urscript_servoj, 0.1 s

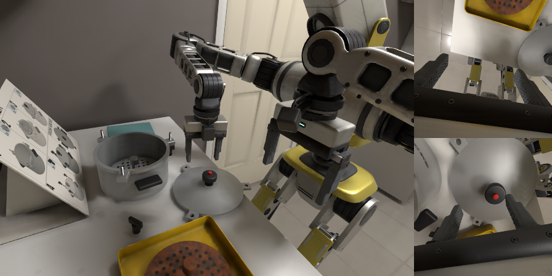R joints 106 47 -105 129 -84 81 8, 331 -150 127, 1 0 -100, -95 31 -1, 72. L joints 105 42 -77 123 -68 102 -95, 320 130 254, 0 0 -100, 0 -100 0, 110. Torso joints 324. Base. Camera 638 317 501, -49 -72 -49, -85 52 7
servoj([1.8458, 0.8203, -1.8378, 2.2491, -1.4700, 1.4061, 0.1443]) # right
rq_move(88) # right
servoj([1.8372, 0.7318, -1.3499, 2.1430, -1.1810, 1.7886, -1.6646]) # left
rq_move(0) # left
set_torso([0.324])
set_base([0.000, 0.000, 0.0000])

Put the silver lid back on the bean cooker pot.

servoj([1.7983, 0.7736, -1.8581, 2.2961, -1.5323, 1.3636, 0.2873]) # right
servoj([1.8376, 0.7306, -1.3500, 2.1427, -1.1812, 1.7885, -1.6640]) # left
